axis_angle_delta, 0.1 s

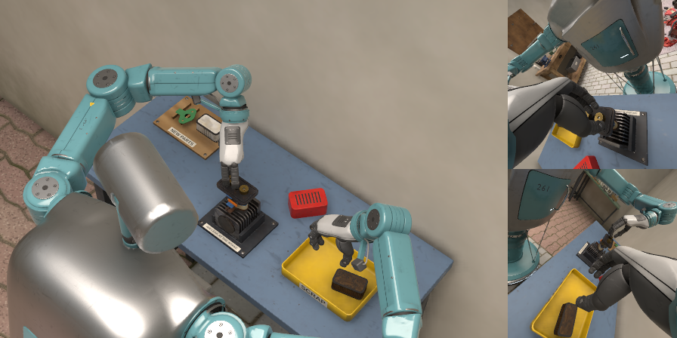R 439 -227 183, 0 0 -100, -1 100 0, 53, tips 15 13 125, 21 81 125, 4 80 126. L 454 74 178, 0 -1 -100, 72 70 -1, 26, tips 15 -26 125, 22 -67 125, 4 -68 125. Base. Camera -411 -739 1680, 48 41 -78, 66 -75 1

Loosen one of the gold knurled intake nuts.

right position: 0.0 0.0 0.0; rotation: 1.00 0.04 0.05 0.1; gripper: 5.3; thumb: 0.0 0.0 0.0; index: 0.0 0.0 0.0; middle: 0.0 0.0 0.0
left position: 0.0 0.1 0.0; rotation: 0.01 -0.02 -1.00 29.5; thumb: 0.0 0.0 0.0; index: 0.0 0.0 0.0; middle: 0.0 0.0 0.0
base: 0.0 0.0 0.0
